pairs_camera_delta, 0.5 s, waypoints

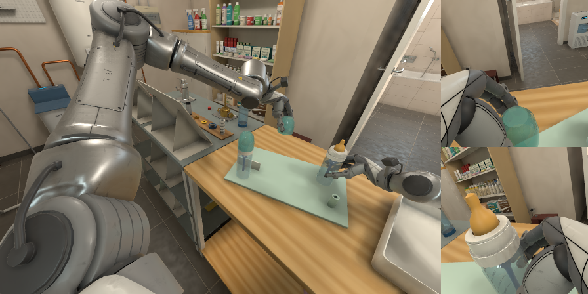R 392 77 616, -69 23 69, 52 -51 69, 47, tips 13 18 134, 25 81 135, 7 83 135, -11 80 131. L 244 -84 643, 35 88 31, -58 47 -67, 46, tips 13 -19 134, 26 -81 135, 7 -81 135, -11 -47 60. Base. Camera 500, 0 -81 -58

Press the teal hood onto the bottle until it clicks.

R: position x=+0 y=+2 z=+1 rotation rx=+0.5 ry=+0.1 rz=+0.3 grip=-15 thumb thumb_x=+4 thumb_y=+37 thumb_z=-11 index index_x=-2 index_y=-19 index_z=-5 middle middle_x=+0 middle_y=-13 middle_z=-4 ring ring_x=+0 ring_y=-5 ring_z=-1 | L: position x=+89 y=+1 z=-87 rotation rx=+0.0 ry=-6.7 rz=-5.3 grip=-14 thumb thumb_x=+2 thumb_y=-27 thumb_z=-6 index index_x=-1 index_y=+13 index_z=-2 middle middle_x=+0 middle_y=+15 middle_z=-4 ring ring_x=+0 ring_y=+0 ring_z=+0 | base forward=+0 left=+0 turn_left=+0.0
